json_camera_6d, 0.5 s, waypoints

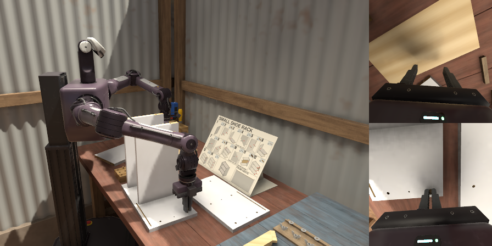R 12 345 1114, 0 95 30, 87 -15 47, 6. L -123 93 1777, 0 95 30, 8 30 -95, 66. Base. Camera 711, 1 -95 -31
{"right": {"position": [0.012, 0.345, 1.114], "rotation": [-0.491, -0.261, 0.831, 0.871, -0.149, 0.468], "gripper": 0.006}, "left": {"position": [-0.123, 0.093, 1.777], "rotation": [0.996, -0.025, 0.081, 0.085, 0.298, -0.951], "gripper": 0.066}, "base": [0.000, 0.000, 0.000]}

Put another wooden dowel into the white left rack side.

{"right": {"position": [0.012, 0.346, 1.113], "rotation": [-0.490, -0.269, 0.829, 0.872, -0.148, 0.467], "gripper": 0.020}, "left": {"position": [-0.122, 0.093, 1.776], "rotation": [0.996, -0.024, 0.082, 0.085, 0.298, -0.951], "gripper": 0.066}, "base": [0.000, 0.000, 0.000]}
